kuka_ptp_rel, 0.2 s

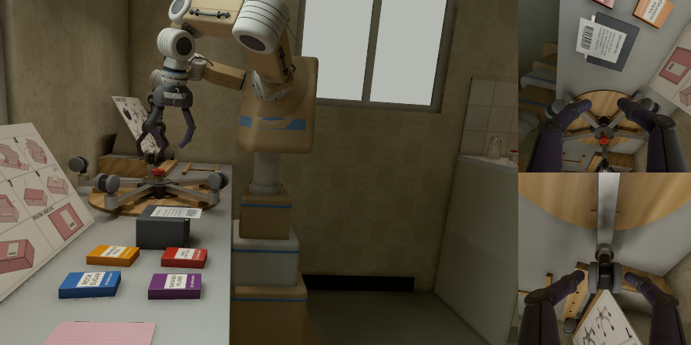R joints 107 -1 -124 75 -75 11 143, 473 -185 904, 15 -28 -95, 94 34 5, 56, tips 0 -37 145, 0 36 146. L joints 156 74 -136 126 -83 27 -20, 289 391 1021, 7 -20 -98, 94 34 0, 36, tips 0 26 146, 0 -26 146. Torso joints 490. Base. Camera 130 1277 1125, -8 -98 -19, -100 6 6

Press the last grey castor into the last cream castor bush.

R: PTP_REL {A1 2.88, A2 1.30, A3 1.28, A4 1.77, A5 -1.62, A6 1.33, A7 -1.50}
R: GRIP(56.9)
L: PTP_REL {A1 0.03, A2 0.02, A3 0.01, A4 0.06, A5 -0.02, A6 0.01, A7 0.04}
